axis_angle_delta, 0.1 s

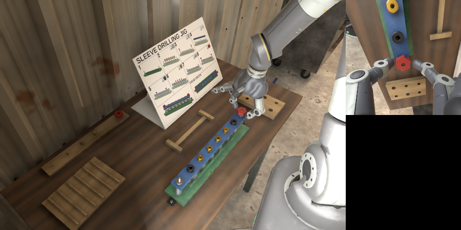R 318 -350 109, 6 -3 -100, 92 -39 7, 40, tips 0 -33 176, 30 125 157, 0 31 179, -30 122 159. Base. Camera 217 410 816, 32 -62 -72, -88 -47 2

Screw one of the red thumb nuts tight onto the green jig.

position: 0.0 0.0 0.0; rotation: 0.20 -0.06 -0.98 0.3; gripper: 3.4; thumb: 0.0 0.5 0.0; index: 0.0 0.1 0.0; middle: 0.0 -0.6 -0.1; ring: 0.0 0.2 -0.2
base: 0.0 0.0 0.0
